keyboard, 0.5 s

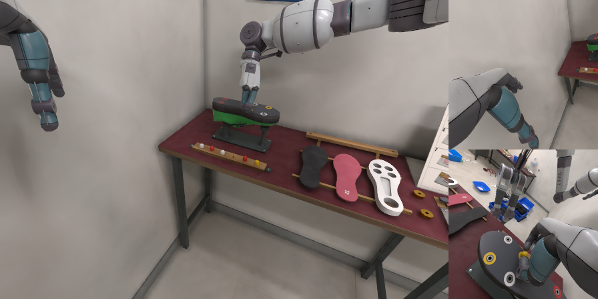R 103 339 742, -2 100 0, -22 0 -98, 8, tips 24 38 133, 26 78 135, 9 54 93. L -292 161 352, 0 100 0, 51 0 -86, 119, tips 21 13 152, 30 -130 154, 6 -130 154. Base. Camera 497, 2 58 82, 100 -4 0

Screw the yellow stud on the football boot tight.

R> d3 r1 s3 q58 x1
